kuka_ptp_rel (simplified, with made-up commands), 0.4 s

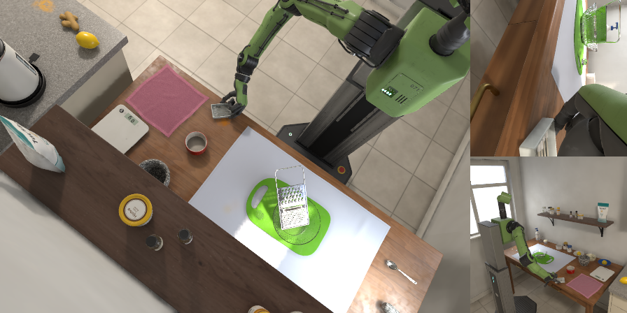R joints -47 53 83 27 -20, 267 -460 15, 65 -33 -68, 45 89 0, 40, tips 15 8 125, 15 83 125, 6 43 71, -10 40 63. Torso joints 768. Camera 834 -176 1274, -31 -10 -94, -58 81 11

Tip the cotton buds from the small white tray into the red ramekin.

PTP_REL {A1 -0.24, A2 0.47, A3 0.04, A4 0.41, A5 0.13}
GRIP(24.9)
SET_thumb({thumb_x 0.2, thumb_y 3.4, thumb_z -1.0})
SET_index({index_x 0.2, index_y -1.4, index_z 0.0})
SET_middle({middle_x 0.8, middle_y 0.1, middle_z -4.0})
SET_ring({ring_x 0.0, ring_y 1.0, ring_z -3.0})
